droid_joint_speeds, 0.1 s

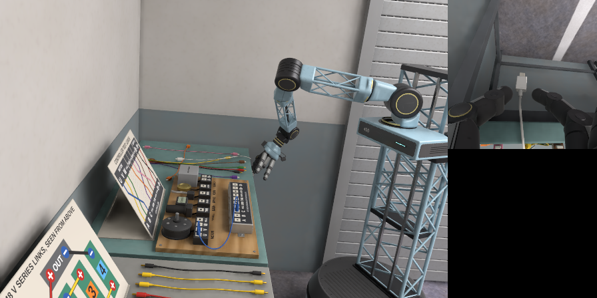R joints 29 80 -44 110 -52 -69 -49, 438 -549 764, 57 -14 -81, 28 96 4, 29, tips 0 -27 176, 30 122 159, 0 25 178, -30 125 157. Torso joints 629. Base. Camera 1528 1372 1612, -40 -86 -32, -92 39 8

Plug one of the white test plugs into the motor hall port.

[-0.02, 0.06, 0.05, -0.09, 0.06, 0.07, 0.02, 0.80, 0.000, 0.000, 0.000, 0.000, 0.000, 0.000, 0.000, 0.000, 0.000, 0.000, 0.000, 0.000, 0.002, 0.000, 0.000, 0.00]
